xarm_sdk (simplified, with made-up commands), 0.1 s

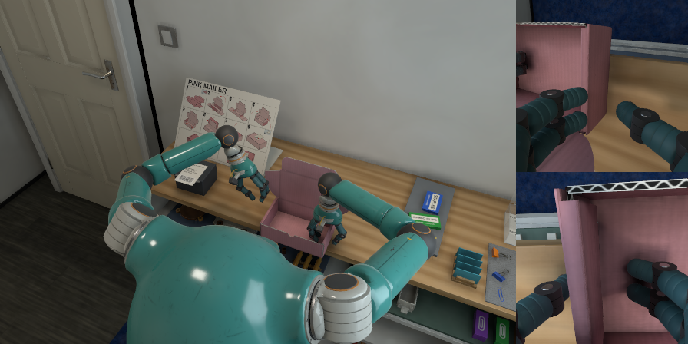R 468 -98 840, 0 -4 -100, -1 100 -4, 41, tips 0 -29 145, 12 29 146, -12 28 146. L 469 149 932, -1 -43 -90, 0 90 -43, 23, tips 0 21 145, 12 -20 146, -12 -20 147. Base. Camera -424 -283 1890, 68 33 -65, 42 -91 -1
right.set_servo_cartesian([467.9, -97.9, 840.3, -177.6, 0.1, -179.6])
right.set_gripper_position(276)
right.move_thumb(0.0, -29.4, 145.1)
right.move_index(11.5, 28.8, 146.0)
right.move_middle(-11.5, 28.4, 146.2)
left.set_servo_cartesian([468.8, 149.5, 931.9, -154.7, -0.2, 179.7])
left.set_gripper_position(157)
left.move_thumb(0.0, 20.6, 144.9)
left.move_index(11.5, -19.8, 146.2)
left.move_middle(-11.5, -19.7, 146.5)
base.move(0.0, 0.0, 0.0)

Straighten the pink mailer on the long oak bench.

right.set_servo_cartesian([466.5, -98.9, 830.5, -176.6, -0.4, -179.8])
right.set_gripper_position(322)
right.move_thumb(0.0, -29.5, 145.1)
right.move_index(11.5, 38.2, 148.6)
right.move_middle(-11.5, 32.3, 147.9)
left.set_servo_cartesian([475.3, 173.8, 930.4, -145.7, -0.4, 179.6])
left.set_gripper_position(155)
left.move_thumb(0.0, 20.1, 144.9)
left.move_index(11.5, -19.6, 146.2)
left.move_middle(-11.5, -18.7, 146.5)
base.move(0.0, 0.1, 0.0)
